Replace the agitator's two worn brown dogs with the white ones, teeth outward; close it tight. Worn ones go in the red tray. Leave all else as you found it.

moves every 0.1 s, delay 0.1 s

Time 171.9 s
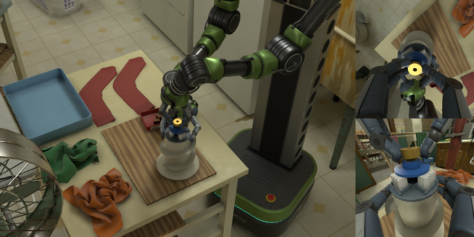C544 R498786530476517404403500525081t500450645i512548645m488549646e545747651 L498769529507600501402507516022t500522645i512483646m488482647e586727565

L500499501502545501500t500493498i500507498m500509497
L500499500503563501500t500495499i500505499
L500499500504572501500t500494499i500506499
L500499501505575501500t500492498i500506498m500509497
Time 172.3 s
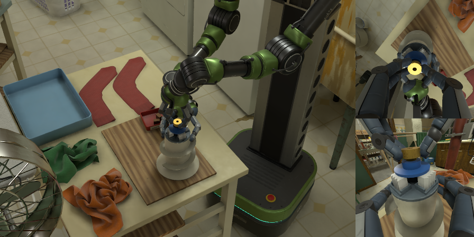C544 R498786530476517404403500525081t500450645i512548645m488549646e545747651 L498768529507600500409506542018t500520644i512486645m488484646e585725562

L501499501505573501500t500490497i500507498m500510497
L501499501505563501500t500493498i500505499m500507498
L501499501503528501500t500498499i500501499m500502499
L501499501501489500500t500501500i500499500m500499500
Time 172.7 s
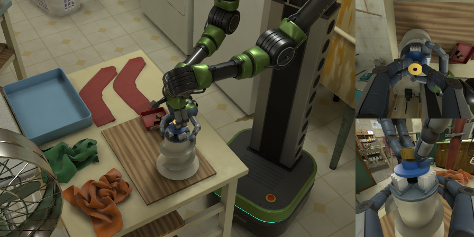C544 R497786530476517404403500525081t500450645i512548645m488549646e545747651 L497768529506600500471502596017t500521644i512487646m488485646e574712555

L501499500499455500500t500502500i500497500m500497500
L502499500497436499500t500503500i500496500m500497500
L502499501497428500500i500497500
L501499502496425500500t500502501i500501501m500504500
